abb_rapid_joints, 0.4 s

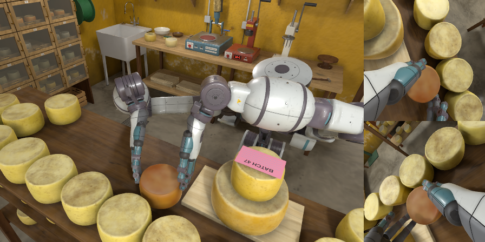R joints 118 54 -46 95 106 -92 109, 730 -214 155, -8 93 -37, 60 -25 -76, 35, tips 72 128 92, 38 178 119, 7 189 126. L joints 160 14 -98 81 115 -72 170, 761 -213 180, 35 -81 -48, -8 -54 84, 36, tips 72 -128 92, 38 -177 119, 6 -190 125. Torso joints 372. Camera 1208 92 694, -72 -38 -58, -49 87 4
T_ROB_R: MoveAbsJ [118.1,54.1,-45.8,95.0,106.3,-92.5,109.2], vmax, fine, tool0;
T_ROB_R: g_MoveTo 35.1;
T_ROB_R: Set_thumb [72.2,127.7,91.7];
T_ROB_R: Set_index [38.4,177.7,119.1];
T_ROB_R: Set_middle [6.7,188.9,126.3];
T_ROB_L: MoveAbsJ [159.6,13.6,-97.9,81.3,115.3,-72.0,170.4], vmax, fine, tool0;
T_ROB_L: g_MoveTo 35.6;
T_ROB_L: Set_thumb [72.4,-127.8,91.6];
T_ROB_L: Set_index [37.7,-177.3,119.1];
T_ROB_L: Set_middle [5.7,-190.3,124.7];
Set_torso [372.4];

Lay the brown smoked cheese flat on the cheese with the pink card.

T_ROB_R: MoveAbsJ [121.5,50.8,-44.5,91.2,109.1,-94.9,109.0], vmax, fine, tool0;
T_ROB_R: g_MoveTo 20.5;
T_ROB_R: Set_thumb [72.4,127.7,91.7];
T_ROB_R: Set_index [39.8,162.7,133.9];
T_ROB_R: Set_middle [9.6,176.1,139.1];
T_ROB_L: MoveAbsJ [160.3,13.4,-95.1,78.3,116.3,-72.0,168.3], vmax, fine, tool0;
T_ROB_L: g_MoveTo 20.3;
T_ROB_L: Set_thumb [72.5,-127.8,91.6];
T_ROB_L: Set_index [36.7,-164.6,132.7];
T_ROB_L: Set_middle [8.7,-173.6,141.4];
